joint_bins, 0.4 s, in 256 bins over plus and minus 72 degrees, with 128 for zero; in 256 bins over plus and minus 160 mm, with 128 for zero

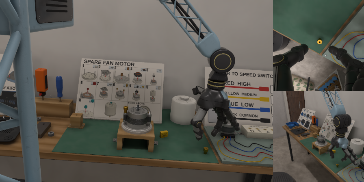R joints 16 83 -44 88 -103 -45 141, 530 -503 873, -2 1 -100, 54 -84 -2, 51, tips 0 -38 176, 30 125 157, 0 36 178, -30 125 157. Torso joints 796. Base. Camera -286 -278 1285, 95 6 -32, 9 -99 6

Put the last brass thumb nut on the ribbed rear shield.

130 132 129 124 129 129 128 86 128 128 128 128 128 128 128 128 128 128 128 128 129 128 128 128
